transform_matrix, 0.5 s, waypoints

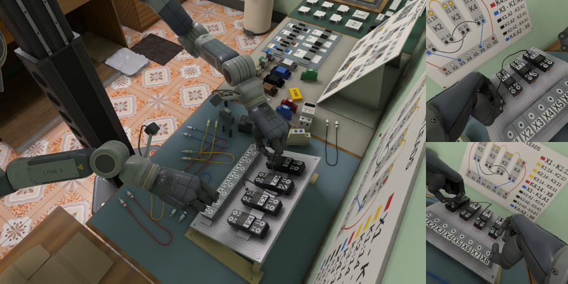R 544 -102 113, 43 26 -86, 87 12 47, 10, tips 17 29 107, 18 65 108, 6 43 74, -10 40 66, -22 39 59. L 605 85 106, 28 -26 -92, -91 23 -34, 0, tips 19 -39 105, 20 -49 106, 6 -45 63, -10 -43 56, -22 -42 51. Base. Camera 746 -315 734, -37 46 -80, 82 58 -5
right matrix: -0.225 0.873 0.433 0.544 0.959 0.120 0.256 -0.102 0.172 0.473 -0.864 0.113; gripper: 0.010; thumb: 0.017 0.029 0.107; index: 0.018 0.065 0.108; middle: 0.006 0.043 0.074; ring: -0.010 0.040 0.066; little: -0.022 0.039 0.059
left matrix: -0.298 -0.914 0.277 0.605 -0.938 0.226 -0.263 0.085 0.178 -0.338 -0.924 0.106; gripper: 0.000; thumb: 0.019 -0.039 0.105; index: 0.020 -0.049 0.106; middle: 0.006 -0.045 0.063; ring: -0.010 -0.043 0.056; little: -0.022 -0.042 0.051
base: 0.000 0.000 0.000

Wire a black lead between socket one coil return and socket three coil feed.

right matrix: -0.225 0.872 0.434 0.544 0.959 0.120 0.256 -0.102 0.172 0.474 -0.864 0.113; gripper: 0.009; thumb: 0.018 0.029 0.107; index: 0.017 0.065 0.108; middle: 0.006 0.043 0.075; ring: -0.010 0.040 0.065; little: -0.021 0.039 0.059
left matrix: -0.298 -0.913 0.277 0.605 -0.938 0.226 -0.263 0.086 0.178 -0.339 -0.924 0.107; gripper: 0.011; thumb: 0.017 -0.028 0.106; index: 0.017 -0.065 0.108; middle: 0.006 -0.044 0.074; ring: -0.010 -0.041 0.066; little: -0.021 -0.039 0.059
